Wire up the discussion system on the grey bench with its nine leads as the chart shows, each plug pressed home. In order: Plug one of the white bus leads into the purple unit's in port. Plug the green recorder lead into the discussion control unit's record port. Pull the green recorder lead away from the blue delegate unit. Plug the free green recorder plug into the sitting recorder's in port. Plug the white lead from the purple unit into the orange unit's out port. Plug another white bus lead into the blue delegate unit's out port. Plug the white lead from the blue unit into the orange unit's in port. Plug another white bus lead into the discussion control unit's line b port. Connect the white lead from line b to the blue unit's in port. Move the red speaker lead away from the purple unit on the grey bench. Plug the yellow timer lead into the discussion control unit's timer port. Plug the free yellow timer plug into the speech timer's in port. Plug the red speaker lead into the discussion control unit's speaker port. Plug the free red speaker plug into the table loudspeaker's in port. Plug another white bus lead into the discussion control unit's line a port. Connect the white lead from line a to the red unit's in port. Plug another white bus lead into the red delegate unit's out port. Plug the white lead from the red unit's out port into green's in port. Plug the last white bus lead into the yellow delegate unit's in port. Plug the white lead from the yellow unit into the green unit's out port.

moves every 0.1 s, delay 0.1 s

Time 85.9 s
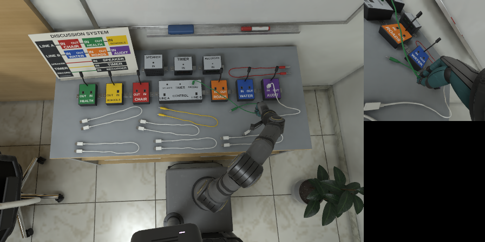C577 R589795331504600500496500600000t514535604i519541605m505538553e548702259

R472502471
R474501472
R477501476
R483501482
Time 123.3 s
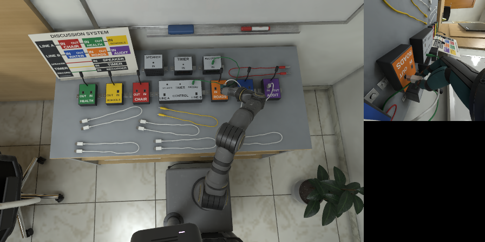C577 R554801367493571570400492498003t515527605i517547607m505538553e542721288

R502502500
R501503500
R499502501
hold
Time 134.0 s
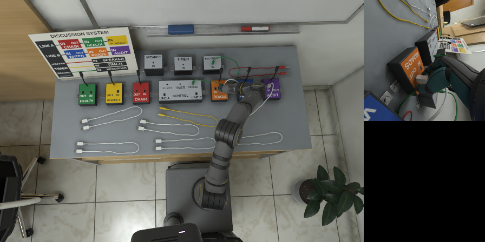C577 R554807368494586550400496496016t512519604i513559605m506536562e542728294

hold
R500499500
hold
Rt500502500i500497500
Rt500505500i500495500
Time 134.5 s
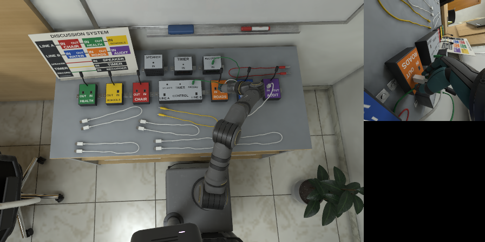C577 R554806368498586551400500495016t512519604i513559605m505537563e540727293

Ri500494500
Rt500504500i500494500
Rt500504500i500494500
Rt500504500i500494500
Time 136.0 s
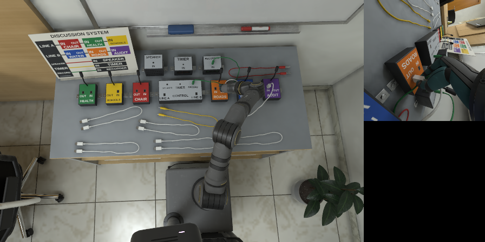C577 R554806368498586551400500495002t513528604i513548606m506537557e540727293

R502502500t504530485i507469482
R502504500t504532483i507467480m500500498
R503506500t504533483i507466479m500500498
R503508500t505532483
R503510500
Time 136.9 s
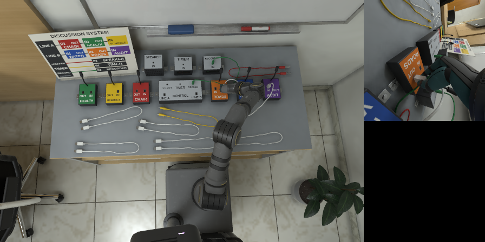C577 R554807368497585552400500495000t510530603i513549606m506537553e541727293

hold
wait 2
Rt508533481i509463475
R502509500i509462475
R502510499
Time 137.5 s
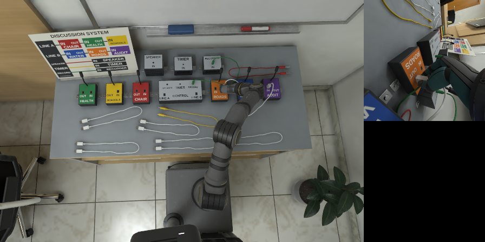C577 R554808368497585552400500495000t509531603i513549606m506537553e541728294

R502511499
R502512499
R502511500
R502510500
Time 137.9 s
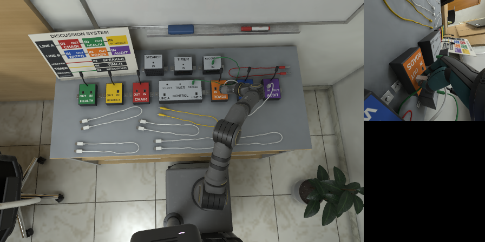C577 R554809367497585552400500495000t509531603i513549606m506537553e541728294

hold
hold
R501501501500500500500
hold
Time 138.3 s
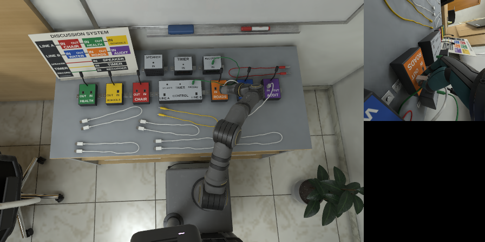C577 R554809367497585552400500495000t508531603i513549606m506537553e541728294

hold
R501502501
hold
R500500500500500500500
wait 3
Rt505525488i506471485
Rt501508497i501491497
Rt500499500i500501500
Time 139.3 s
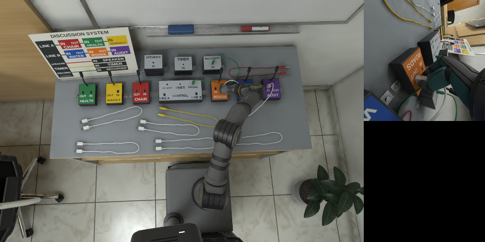C577 R554808367497585553400499495000t510530603i513549606m506537553e541727293

Rt500499500i500501500
Rt501499500i500501500
Rt501498500i500502500
Rt501494500i499506499m500500502
Rt502490501i499509499
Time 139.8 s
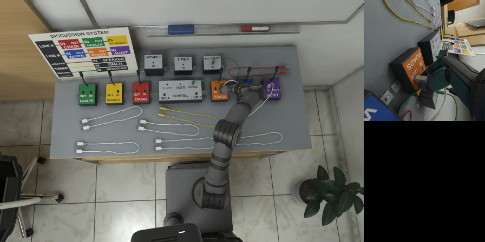C577 R554809367497585552400499495005t510528603i513552606m506537553e541727293

Rt502494501i500506499m500499506
Ri500502500m500500503
Rt501500500m500500505
R501500500t501500500m500500502
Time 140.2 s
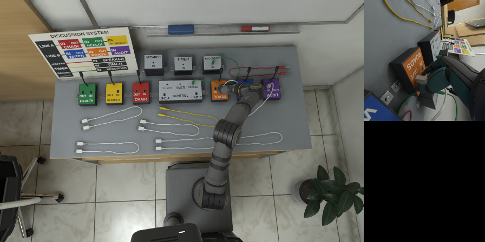C577 R554809367497585552400499495016t512520604i513559605m506537558e541727293

R501498499
R501490495m499500502
R502480489499501501500
R503473480495506504500
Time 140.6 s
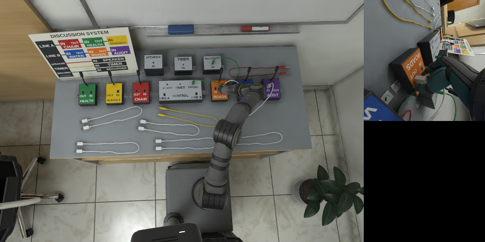C577 R554807366497585552400499495015t512520604i512559606m505537561e541727293

R505471473489512509500m500500501
R506474468485516513500
R508478465483518515500
R509483463482519516500
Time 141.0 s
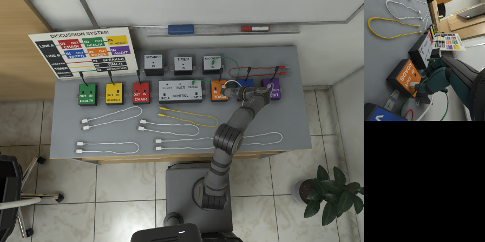C577 R556798357494590542401489510015t512520604i512559606m505536562e540719287

R510487462482520516500
R510490462482520516500
R511493462482520516500
R511495461482519517500
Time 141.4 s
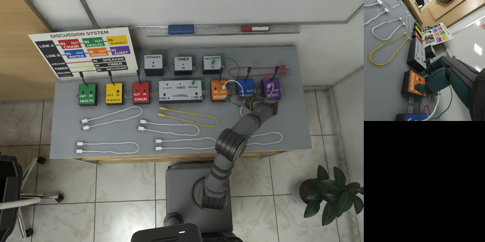C577 R559793343485596525410476537015t512520604i512559606m505536562e541714281

R511498461481519517500
R512500461481519516500
R512502461482520516500
R513503461482520516500
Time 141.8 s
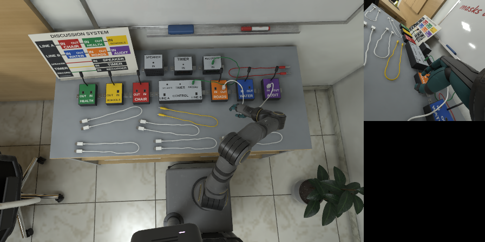C577 R563793329470595509427471563015t512520604i512559606m505536562e543711278

R513506461482520516500
R514508461482519516500
R513511462482519516500
R513514462482519516500
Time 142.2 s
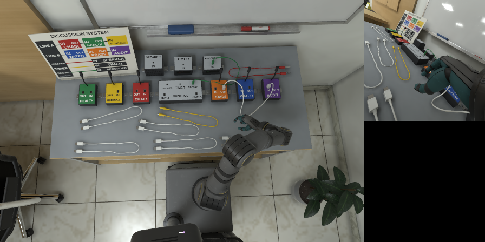C577 R567794314453588498451475583015t512520604i512559606m505536562e547711276

R513518464482520516500
R512524467482520516500
R510527471482519515500
R505528479485516513500
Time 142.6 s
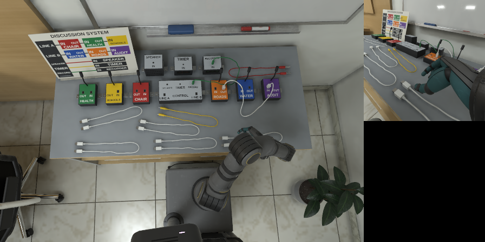C577 R571801302435576494477488596015t512520604i512559606m505536562e553714278

R502524487488513510500
R499518495493508506500
R498512498496504503500
hold
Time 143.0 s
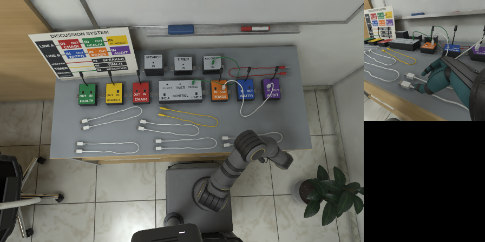C577 R571808297426567494492499600015t512520604i512559606m505536562e559721281

R499503500
hold
hold
hold
R494504500
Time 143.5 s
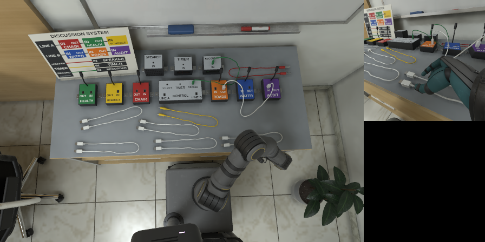C577 R571810297426567494492500600015t512520604i512559606m505536562e559722282

R488508499
R480515498
R476518498
R477518498
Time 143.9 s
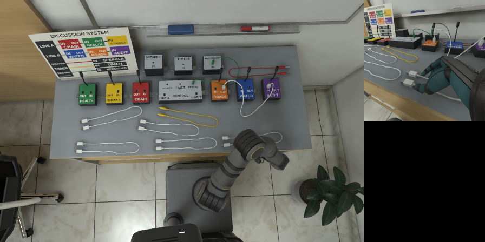C577 R567812297426567494492500600015t512520604i512559606m505536562e559722283

R482515499
R489511499
R494507500e497505506
Re497503504
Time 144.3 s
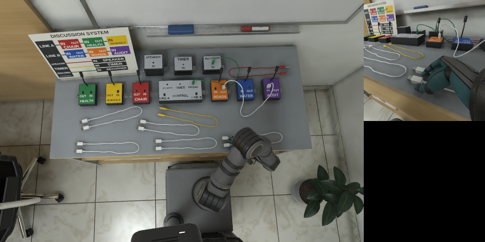C577 R561818296426567494492500600015t512520604i512559606m505536562e558724285

hold
hold
hold
Rt499505500i500494500
Rt500505500
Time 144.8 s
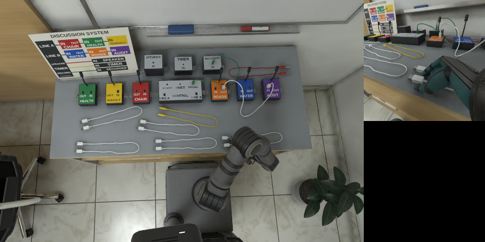C577 R560819296426567494492500600015t513520604i513559606m505536562e557725286

Ri501493500
R500501500t500504500i501493499
Rt499504500i500493499
Rt499502500i500495500
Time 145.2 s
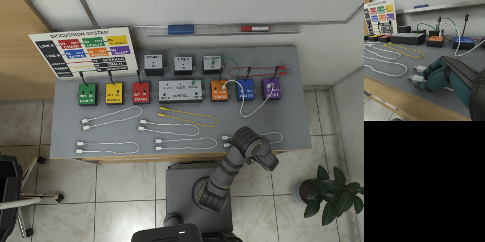C577 R560819296426567494492500600007t514525605i513551606m505536562e557725286

Rt499504499i500495499
Rt500508497i502491496m500500498
Rt500512496i502488495m500500497
Rt500512496i502489496
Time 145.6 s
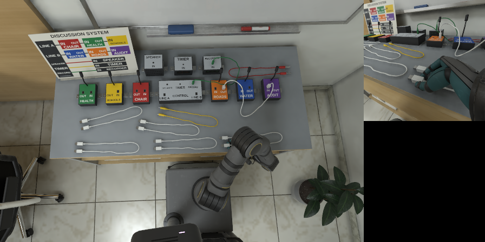C577 R560819296426567494492500600005t514525604i514549605m505537561e557725286

Rm500500497
Ri502489496
Rt499510498i501490497m500500497
Rt499506499i500494498
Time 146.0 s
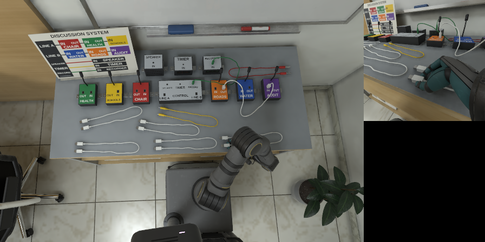C577 R560819296426567494492500600005t514526604i514549605m505537558e557725286

Rt499505499i500495499m500500497
Rt499507498i501494498
R501495502t500509497i502492497
R502486506t500510497i502490497m500501498
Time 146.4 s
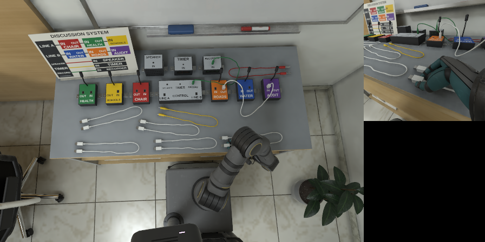C577 R560819296426567494492500600005t514525604i513550605m505537555e557725286

R505475515500500494500t500509497i501491497
R508468525500500484500t500505499i500495499
R511466536501501475500m500500501
R512469542502501470500i501494498
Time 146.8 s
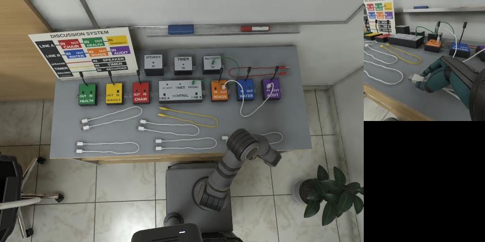C577 R562811302434575494492501600006t513526604i513550606m505538553e552718282

R513473546502501469500m500499502
R514477547502501468500t501507498i501493497
R514480548502501468500t501509498i501492498m501500500
R515483549502501468500t501510497i501491497m500501499
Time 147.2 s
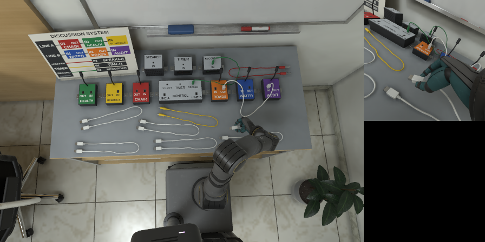C577 R568802318466594497493501600005t513525604i513550605m505537555e538706271

R515486550502501468500t501511497i502490497m500501498
R515488550501501468500t501512497i502488496
R515490551502501468500t501512496
R515492551502501468500
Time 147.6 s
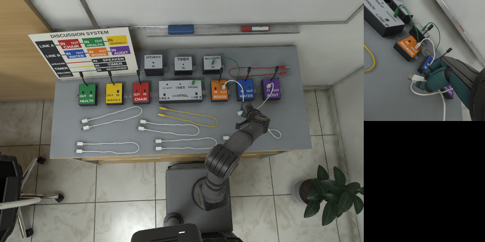C577 R574797335503600499495502600005t513526604i513550606m506538553e532703267

R515495551502501468500
R515498551501501468500
R515502552501501468500
R515506551501501468500
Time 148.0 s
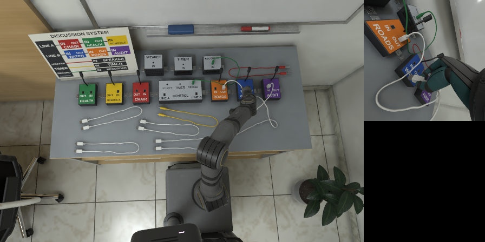C577 R581795353539592500497501600005t513526604i513550606m506538553e525708274

R514511546502501471500
R511516537501500476500e510522526
R508517525501500485500e522512517
R505514514500500492500e520507510
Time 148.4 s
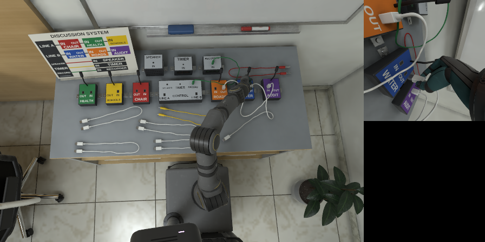C577 R586798368567574501498500600005t513526604i513550606m506538553e520718285

R502510507e512504505
Rt501508498i502491497e506502502
Rt500504499i501494498
Rm500500501
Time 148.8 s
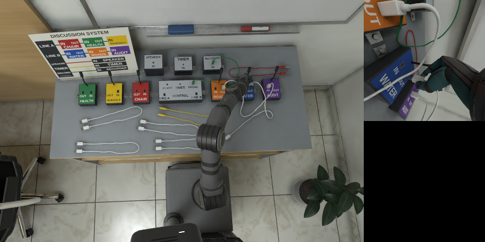C577 R587801370570571501498500600005t513526604i514550606m506538553e525720288

Rt500505499m500499502
hold
hold
hold
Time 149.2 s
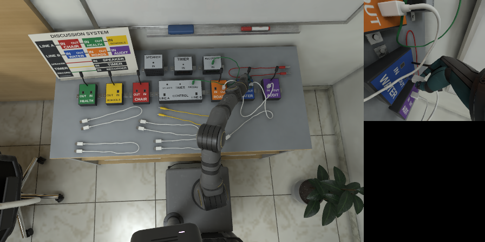C577 R586802370570571501498500600006t513525605i513550605m506537555e525720288

R501500499
hold
hold
R501500500
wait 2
